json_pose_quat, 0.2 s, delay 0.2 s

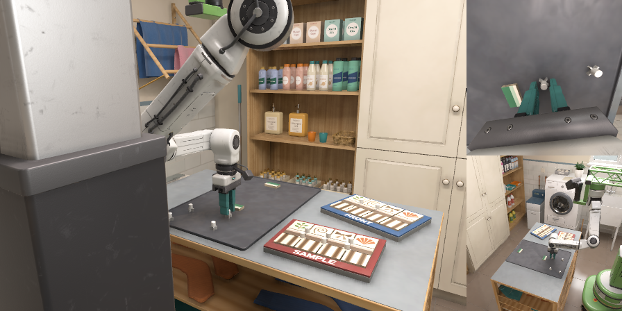R 584 269 32, 0 0 -100, -100 -4 0, 25. Base. Camera -271 -338 472, 80 55 -24, 56 -83 -2
{"arm": {"position": [0.584, 0.269, 0.032], "rotation": [0.000, -0.721, 0.693, 0.001], "gripper": 0.025}, "base": [0.000, 0.000, 0.000]}

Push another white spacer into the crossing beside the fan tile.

{"arm": {"position": [0.583, 0.269, 0.032], "gripper": 0.007}}
